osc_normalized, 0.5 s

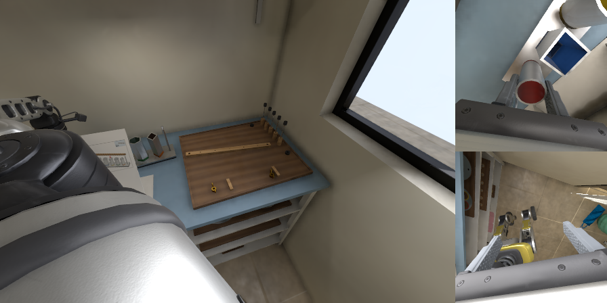R 249 -205 406, 0 0 -100, 0 -100 0, 110. L 31 763 97, 0 0 -100, -2 -100 0, 45. Base. Head 43 44. Camera 100 56 540, 53 49 -69, 68 -73 0

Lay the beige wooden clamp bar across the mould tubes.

[0.000, 0.000, 0.000, 0.000, 0.000, 0.000, -1.00, 0.001, 0.000, -0.001, 0.000, -0.002, -0.013, -0.09, 0.000, 0.000, 0.000, 0.000, 0.000]
